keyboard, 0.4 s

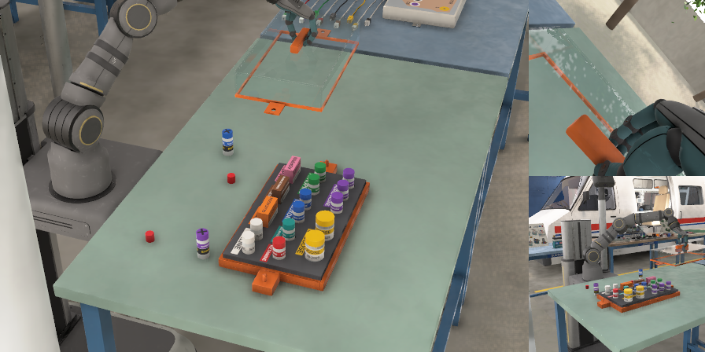R 79 937 1883, 0 100 0, 95 0 -31, 13, tips 14 26 104, 18 51 105, 4 52 105. Camera 1120, 0 58 82, 100 1 0

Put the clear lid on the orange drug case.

> d2 s75 e1 x13
